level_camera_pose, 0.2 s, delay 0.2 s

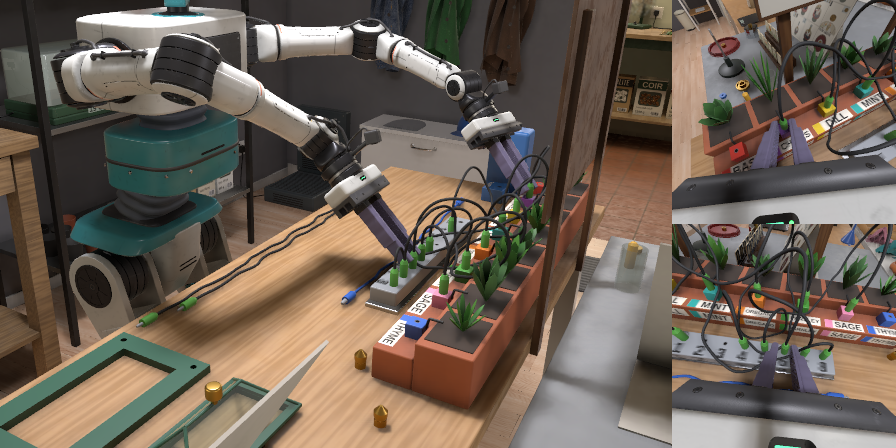R 136 496 1063, 63 69 -36, -49 0 -87, 22. L 405 460 1332, 47 69 -54, -76 1 -65, 19. Base. Camera 1412, 1 38 92, 100 -2 0
R534624516563569464451500413022 L601615583547569446424501435019 B500500500

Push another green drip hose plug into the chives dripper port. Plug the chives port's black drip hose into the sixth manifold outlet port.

R532621517563569464451500413020 L600612585547569446424501435019
